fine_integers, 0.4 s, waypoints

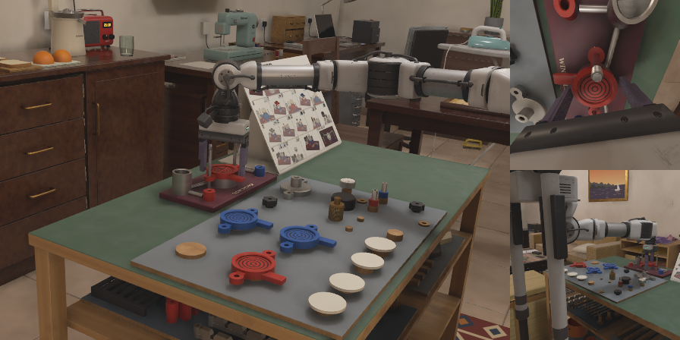R 905 76 53, 0 0 -100, 97 26 0, 86. Base. Camera 153 1233 497, 47 -83 -31, -86 -51 6
90522,7577,5307,19137,24910,-37,8615,0,0,0

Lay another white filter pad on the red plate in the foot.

90205,7617,8206,19139,24909,-36,8615,-1,3,0
